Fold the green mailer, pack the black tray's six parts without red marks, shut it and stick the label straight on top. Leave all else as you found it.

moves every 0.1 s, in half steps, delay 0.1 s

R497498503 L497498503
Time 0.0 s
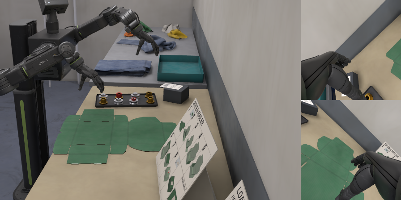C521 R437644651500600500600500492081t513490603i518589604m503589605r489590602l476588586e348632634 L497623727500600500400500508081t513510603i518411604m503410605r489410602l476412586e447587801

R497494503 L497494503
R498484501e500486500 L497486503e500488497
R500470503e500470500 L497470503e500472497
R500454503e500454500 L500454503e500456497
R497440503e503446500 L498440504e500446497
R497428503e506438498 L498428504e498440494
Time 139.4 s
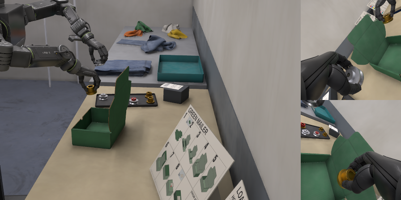C521 R439643632512599509589486543024t513521604i518557605m503557606r489551602l477553592e380584554 L438634707515598489418519554041t513487604i518433605m503432605r490439602l477438592e382575788

R479638494490542519500e559552542 L510598394509494511500e604554400
R481632493489540517500 L510598394509496511500e596558390
R485594494492530512500 L510598394509496511500e583562388
R490550498495516507500 L509598396507496512500e571564383
Rm501489495 L509598396507496512500e560564379
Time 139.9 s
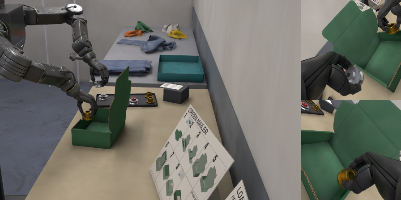C521 R435668631501600501598499518024t513521604i518557605m503557606r489551602l477553592e389593561 L441655686506600496415508553041t513487604i518433605m503432605r490439602l477438592e401586767

L507592403507496512500e547560382
L505566428
L502536462503498503500
hold
hold
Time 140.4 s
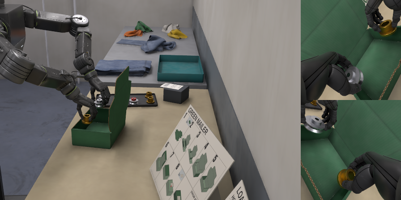C521 R435670630500600500599500517024t513520604i518557605m504557605r489551602l477553592e389594561 L442669671500600500414500551041t513487604i518433605m503432605r490439602l477438592e407594751

hold
hold
hold
hold
R497498503 L500498503
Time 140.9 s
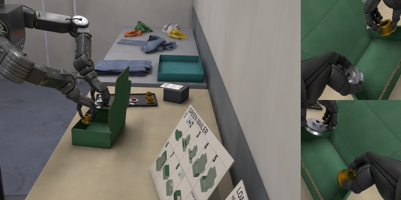C521 R435669630500600500599500517024t513520604i518557605m504557605r489551602l477553592e389594561 L442669671500600500414500551041t513487604i518433605m503432605r490439602l477438592e407594751

hold
hold
hold
hold
R497532503 L497536503
R497568503 L497574503
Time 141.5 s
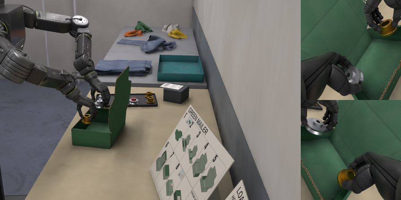C521 R435670631500600500599500517024t513520604i518557605m504557605r489551602l477553592e389594561 L443670671500600500414500551041t513487604i518433605m503432605r490439602l477438592e407595751

R497598503 L497604503e489568475
R498602501 L498608501e487568472
R497586500 L497588500
R496562501 L496562501
R496542501 L494542502
